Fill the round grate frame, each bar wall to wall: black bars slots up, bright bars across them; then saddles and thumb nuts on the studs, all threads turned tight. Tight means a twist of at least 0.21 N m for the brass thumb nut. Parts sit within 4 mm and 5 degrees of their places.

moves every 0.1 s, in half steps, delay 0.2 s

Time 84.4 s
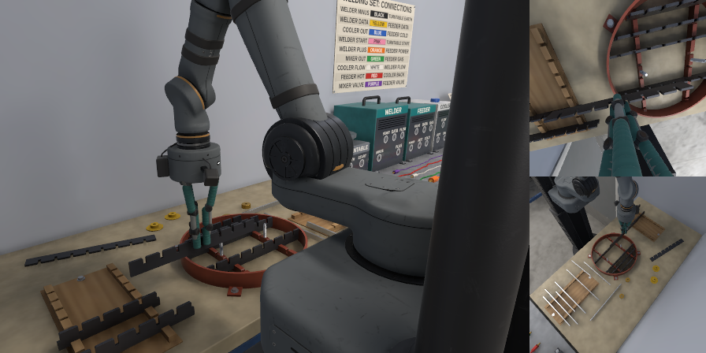C517 R464583419500600500532500595011e490462396

R556500591
R553504586
R545510574
R528522546
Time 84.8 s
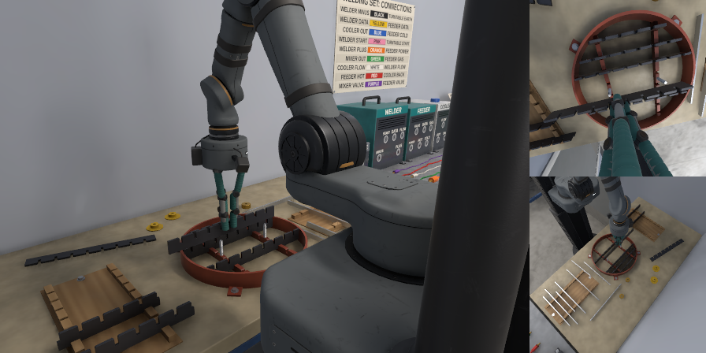C517 R475584437500600500532500595011e498464409

R510528522
R502518504
R499504498
hold
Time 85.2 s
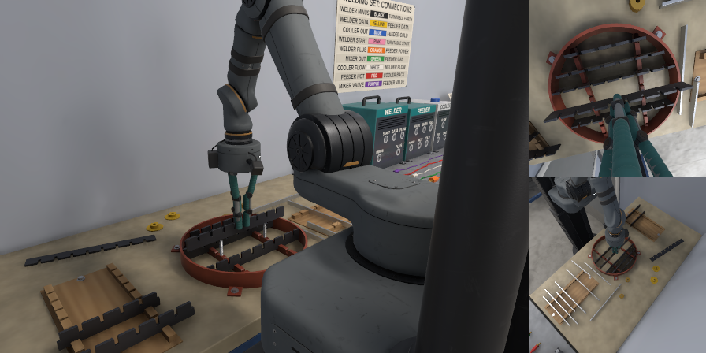C517 R482589449500600500532500595011e501468419

hold
hold
hold
hold
R502500499
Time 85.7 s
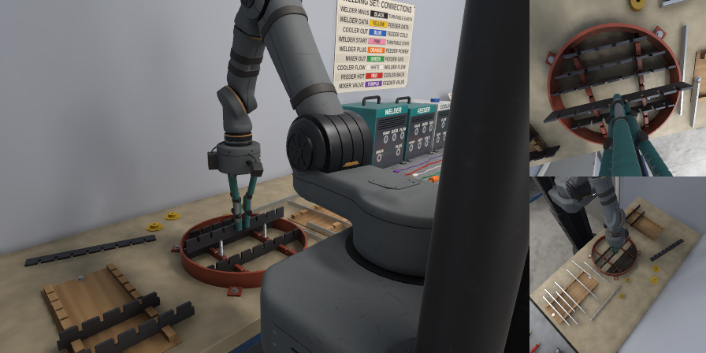C517 R482589449500600500532500595011e500468419

R502504499
R503506496
R503506496
R502506499
R502508499
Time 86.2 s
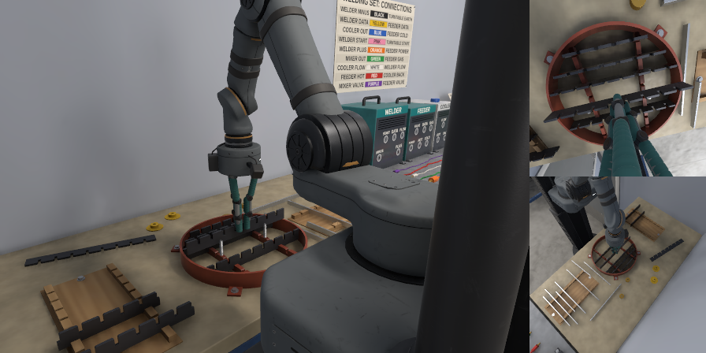C517 R482590448500600500532500595011e500468419

R500508500
R498508501
R496508502
R497508504
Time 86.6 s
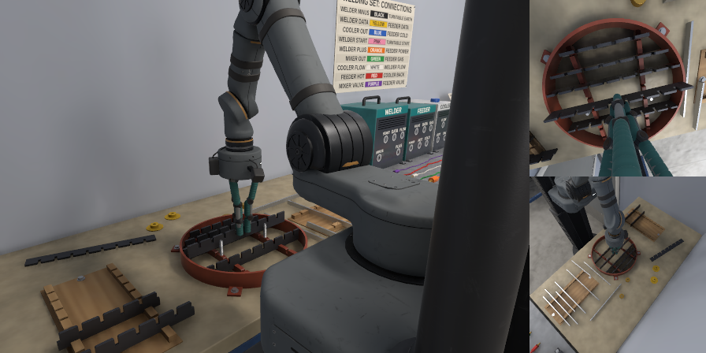C517 R482592448500600500532500595011e499469421

R497506504501498502500
R497506504
R499508503500500500500
R499508503
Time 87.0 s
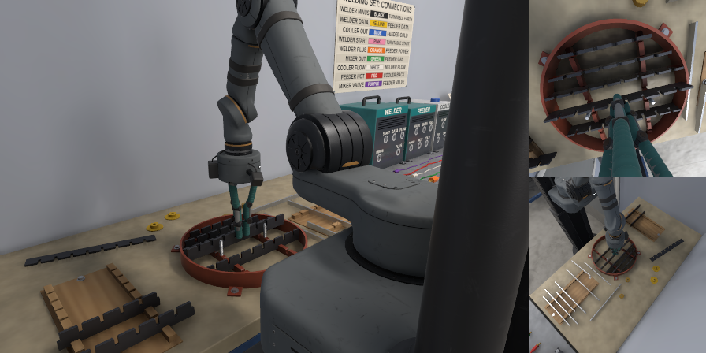C517 R482595449500600500531500595011e498471422

R498508501
R499510498
R502510499
R500510500
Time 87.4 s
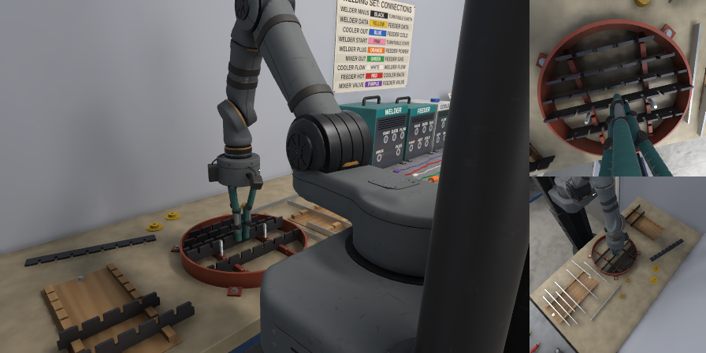C517 R481597449500600500532500595011e497472424

R500506500
R500502500
hold
hold
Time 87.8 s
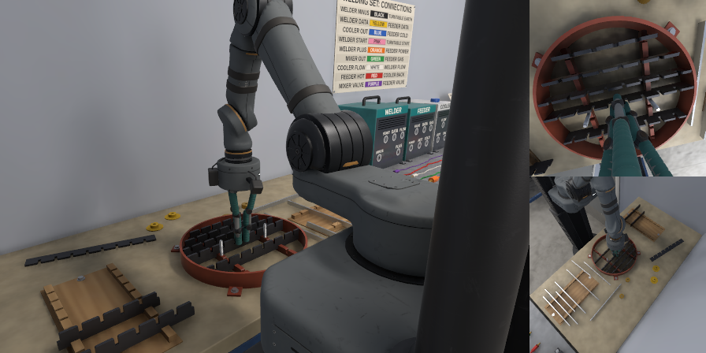C517 R481599449500600500531500595011e497474425

R500498500
hold
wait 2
R500500500500500500515
hold
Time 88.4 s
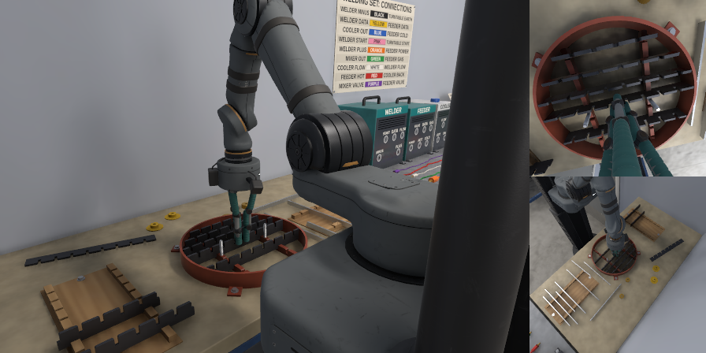C517 R482599449500600500531500595011e497474425

hold
hold
hold
hold
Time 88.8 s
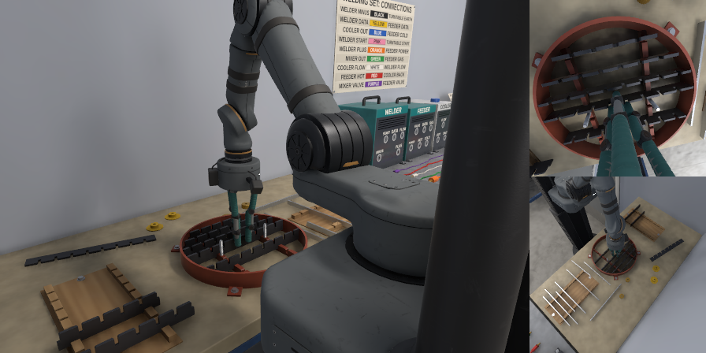C517 R481599449500600500531500595026e497474425

R500478500
R497454495
R487440473500500500503
R475444446
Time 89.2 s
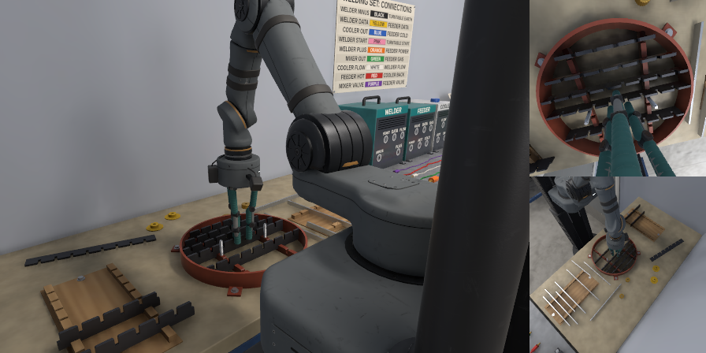C517 R481596449500600500531500595026e497472424

R462466423
R455490408
R454500402
R454500402
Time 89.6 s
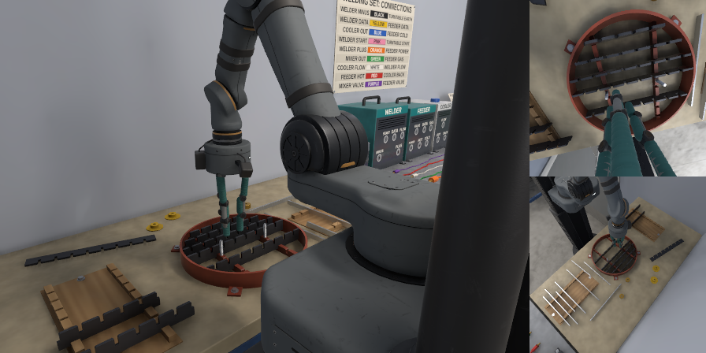C517 R475586436499600501532499595029e498465411

R454500402
R454500402
R454500402
R454500402498498501500
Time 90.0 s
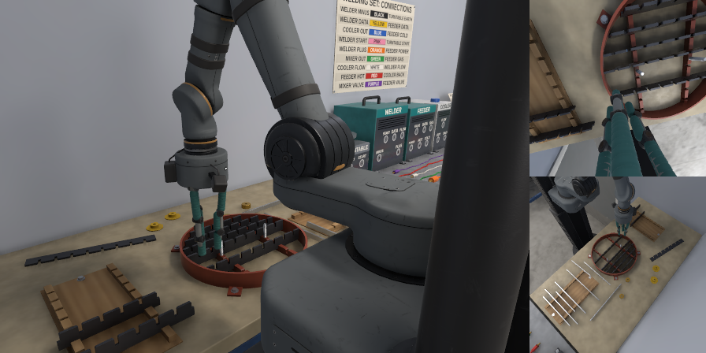C517 R465586414500600501532499595029e490462397

R454500402
R454500402
R454500402
R455500404
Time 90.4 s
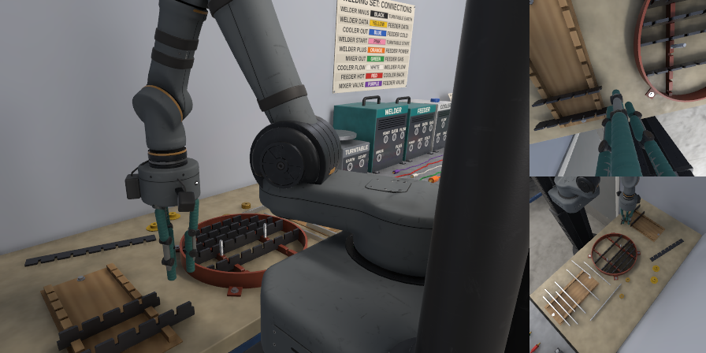C517 R455586392500600501531499595029e483461383

R458502409
R462504418
R474514444
R485520467
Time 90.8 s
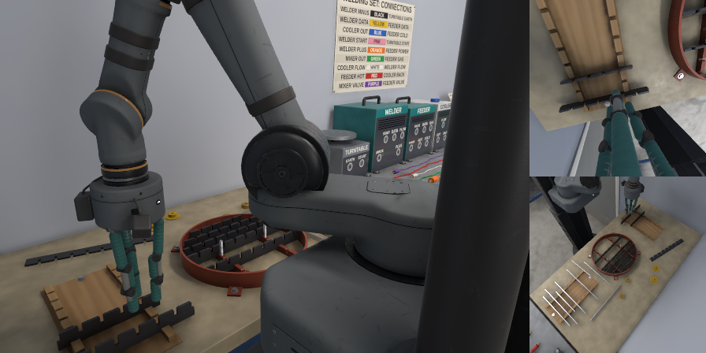C517 R445586372500600501531499595029e476462368

R492514488
R497504499
hold
hold
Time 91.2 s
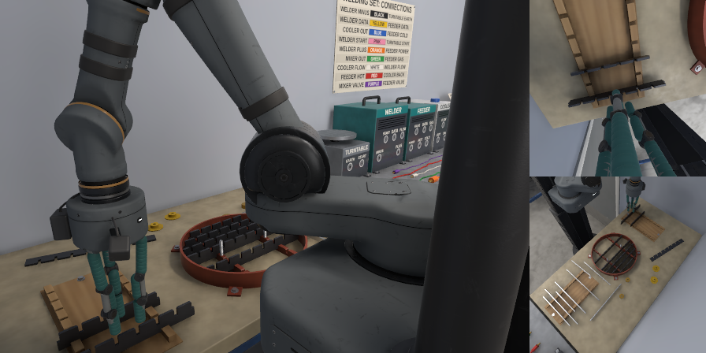C517 R442590365500600500531500595029e470464363

R500500500
hold
hold
R500514500
R498526501499502498500
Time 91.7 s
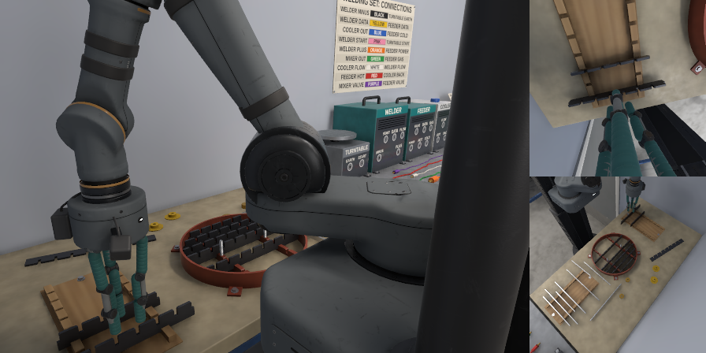C517 R442589365499600500531500595029e470464363

R498530501
R499528503
R503524501
R500520500
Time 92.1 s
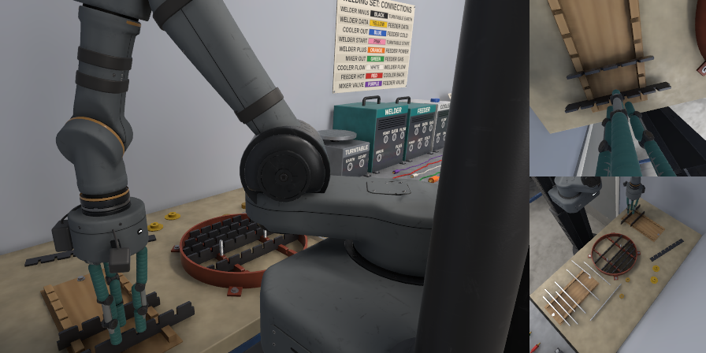C517 R442595365501600500531500595029e465467364

R500512500
hold
hold
R500498500501500502471
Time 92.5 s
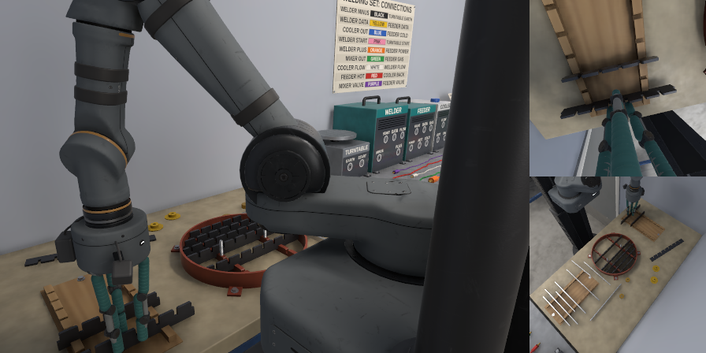C517 R442599366500600500532500595029e461469364

hold
hold
hold
hold
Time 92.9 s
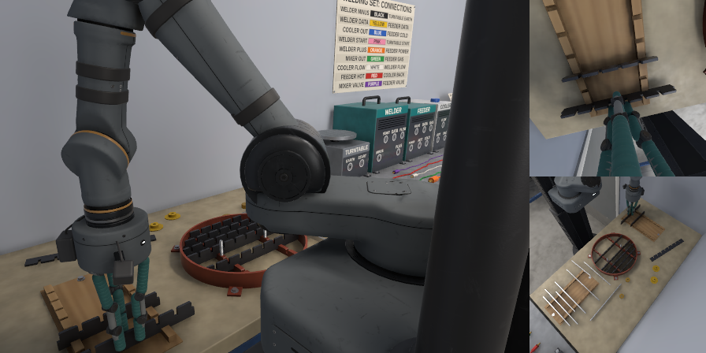C517 R442598366500600500532500595017e462469364

hold
hold
hold
hold
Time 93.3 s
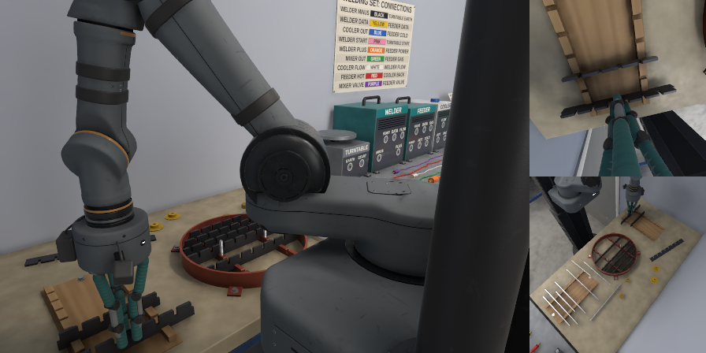C517 R442598366500600500532500595011e462469364

hold
R500476500
R501452502
R513432514
R527428529
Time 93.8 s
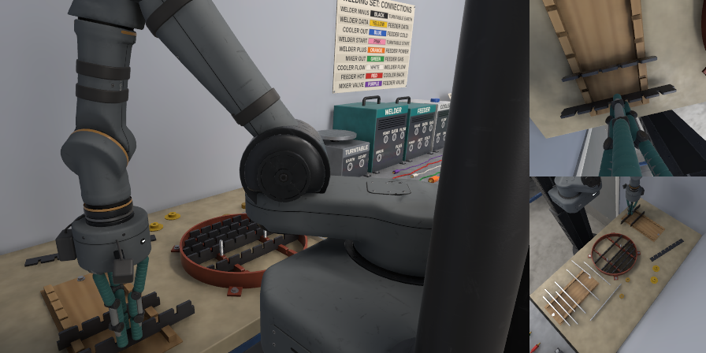C517 R442596366500600500531500595011e464468364

R547454553
R560484571
R555498567
R545500554e532496549
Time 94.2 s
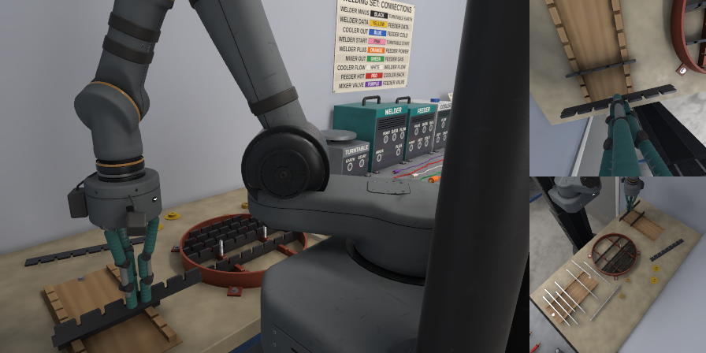C517 R448583372499600500531500595011e480460367

R542500547e535500556
R550500554e547502562
R562498571e561502569
R570498578e566502566
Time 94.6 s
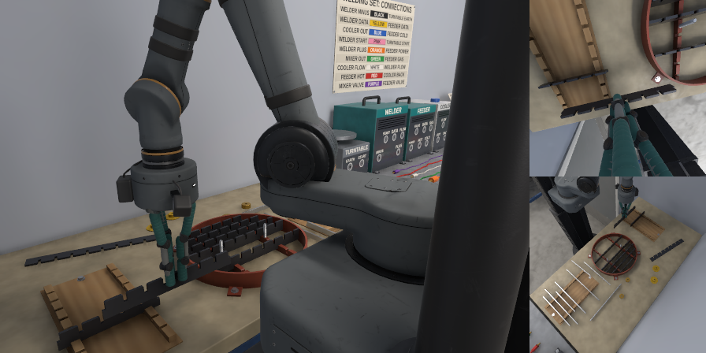C517 R459583385500600501531500595011e488459378

R570498580e563502559
R569498581e563504554
R569498581e564506552
R570498580e564508547
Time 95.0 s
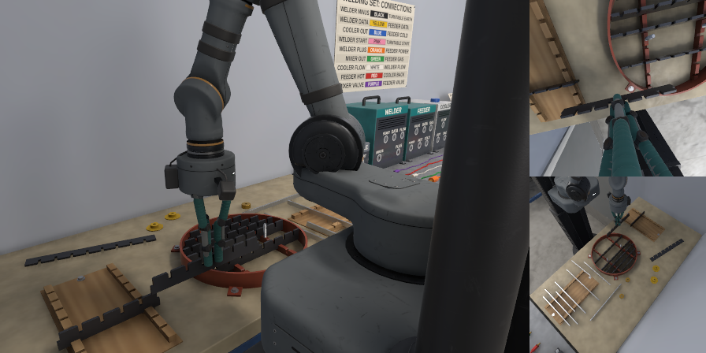C517 R473583402499600500531500595010e502459392

R570498580e567508544
R566504575e560512543
R561510569e545512539
R543518550
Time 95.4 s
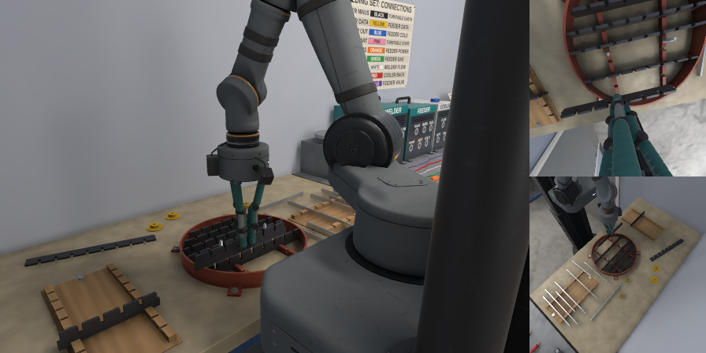C517 R488583419500600500531500595010e516460403

R521528526
R506524508
hold
hold
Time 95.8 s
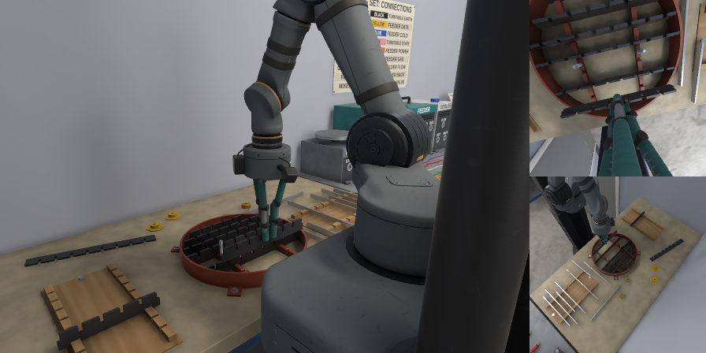C517 R498588430499600500531501595010e521463411

hold
hold
hold
hold
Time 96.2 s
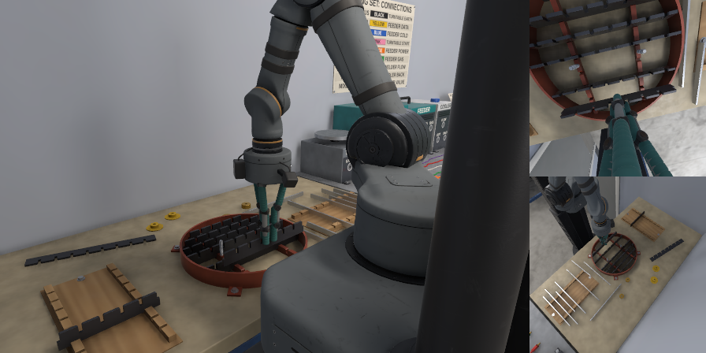C517 R498589431500600500532500595010e520464412

hold
R500502500
R500504500
R500506500
R500506500
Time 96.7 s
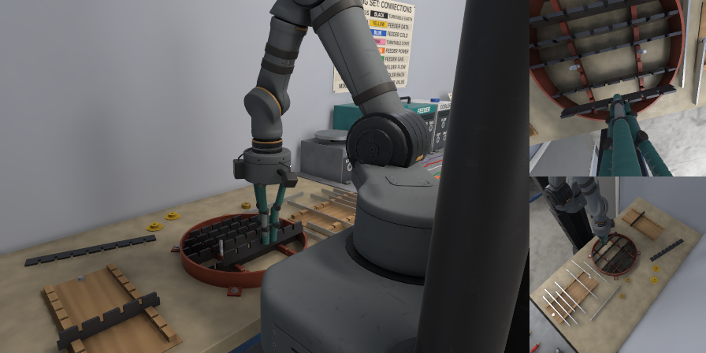C517 R498589431500600500531500595010e520464412

R500508500
R500508500
R500508500
R501508497
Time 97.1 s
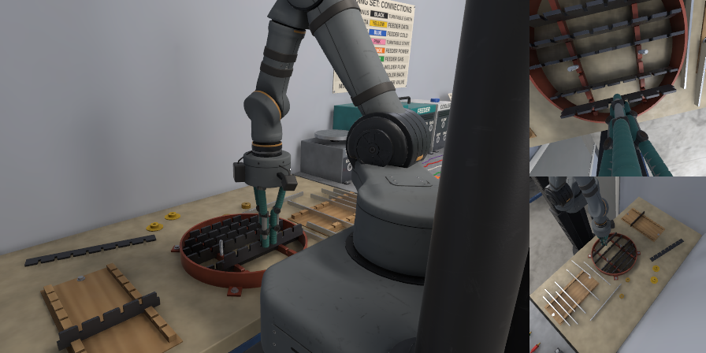C517 R498591431500600500531500595010e519465413

R501508497
R501508497e503508501
R504508498e505510502
R504508498
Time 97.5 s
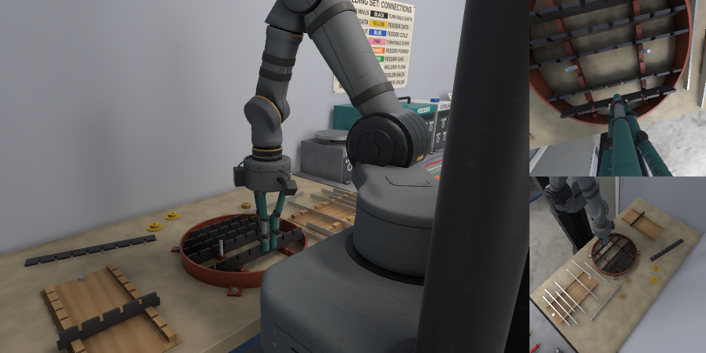C517 R498593430500600500532500595010e518466414

R501508497
R499508498
R500508500
R500510500
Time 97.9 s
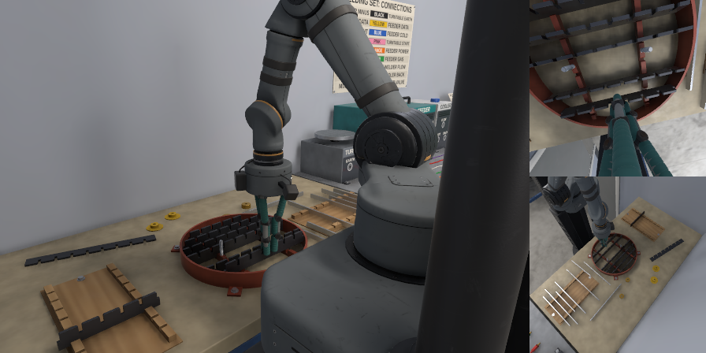C517 R498596430500600500532500595010e517468415

R500510500
R500510500
R500508500
hold
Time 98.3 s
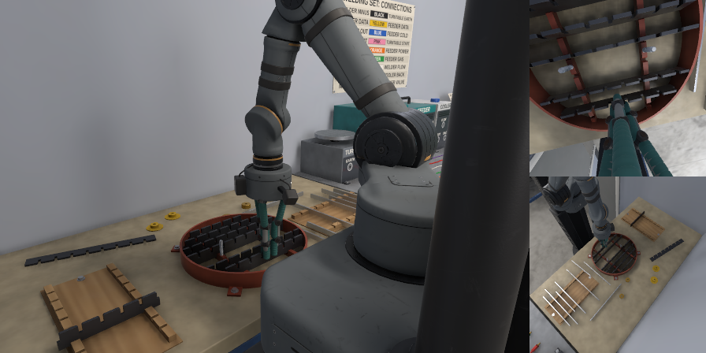C517 R498598430500600500532500595010e516470416

hold
R500498500
hold
hold
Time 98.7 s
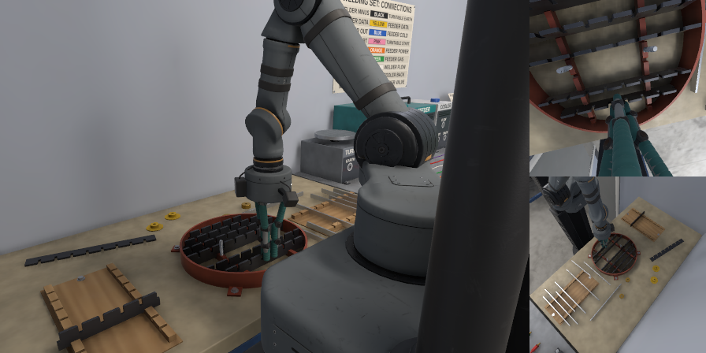C517 R498599430500600500531500595010e515470417

hold
R500500500500500500515
hold
hold
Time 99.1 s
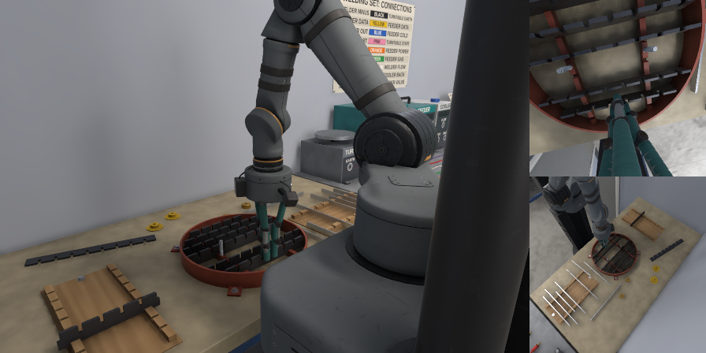C517 R498599430500600500532500595011e515470417

hold
hold
hold
R500480500
R496460497
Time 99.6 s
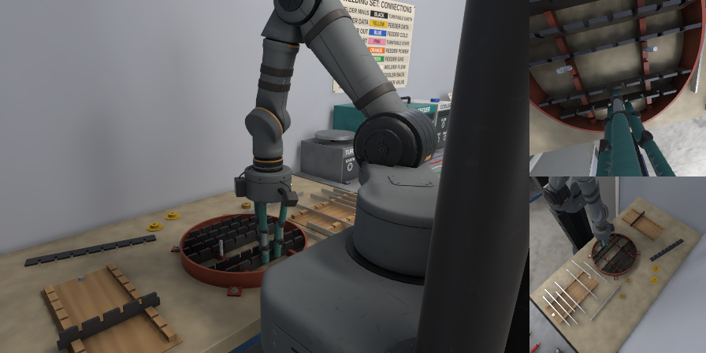C517 R498599430500600500532500595026e515470417

R482444484500500500503
R462442471
R439462455
R423488443
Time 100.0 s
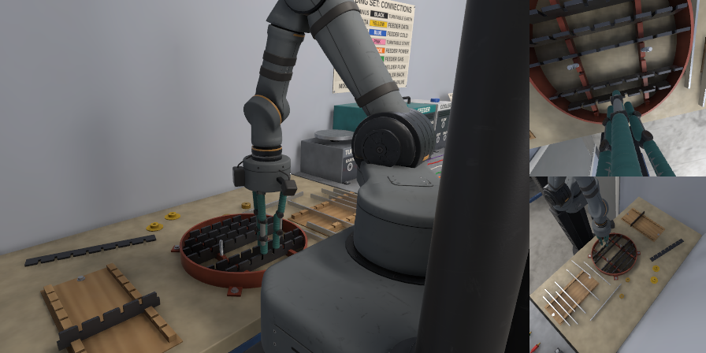C517 R497591429499600500532500595026e519465412

R417500440
R418502439
R420500438
R421500440500500500500
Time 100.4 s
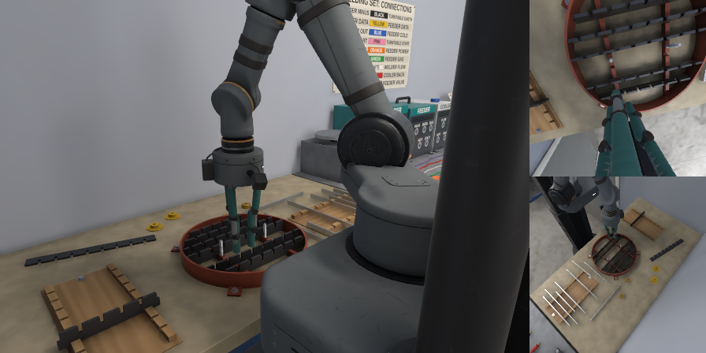C517 R484586419500600500532500595029e511463404

R421500440
R419500441
R419500441
R421500440
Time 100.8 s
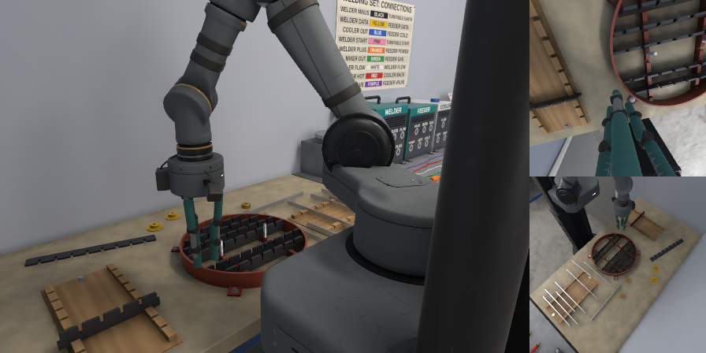C517 R464586404501600501532499595029e498465396

R421500440
R421502440
R425504444
R435506451
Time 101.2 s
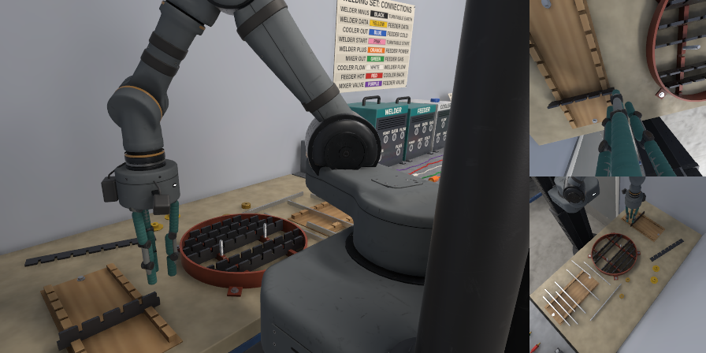C517 R446586390501600500532499595029e485468388

R453512467
R474518481
R490512493
R497504499
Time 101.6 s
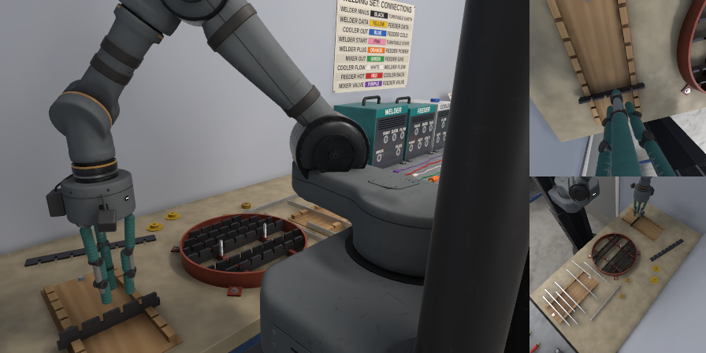C517 R432588380501600500532499595029e474473382

hold
hold
hold
hold
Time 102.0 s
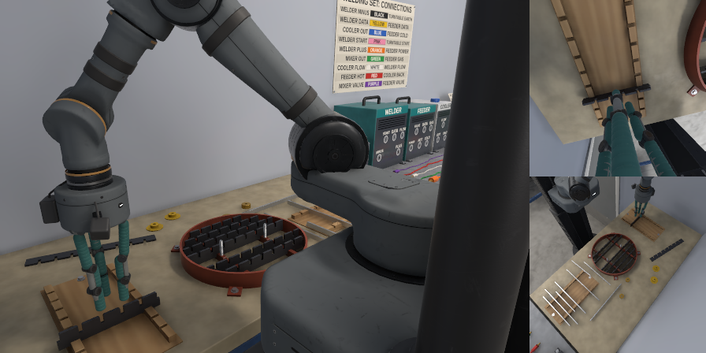C517 R431589379500600500532500595029e472474381

hold
R502514499
R501526497
R498530496
R499528498
R502524499
